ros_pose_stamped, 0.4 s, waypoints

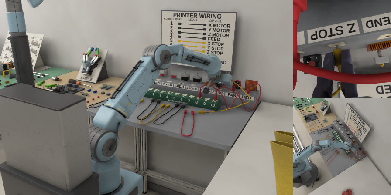R 795 -190 950, 68 -1 -74, 0 100 -1, 12. Base. Camera -644 -628 1419, 80 49 -34, 52 -86 -1
pose: {position: {x: 0.7954, y: -0.1904, z: 0.9498}, orientation: {x: 0.000, y: 0.932, z: -0.004, w: 0.363}}
gripper: {position: 0.0115}
base: {forward: 0.0000, left: 0.0000, turn_left: 0.000}

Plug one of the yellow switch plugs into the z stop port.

pose: {position: {x: 0.7959, y: -0.1910, z: 0.9349}, orientation: {x: 0.000, y: 0.933, z: -0.003, w: 0.361}}
gripper: {position: 0.0000}
base: {forward: -0.0001, left: 0.0002, turn_left: 0.000}
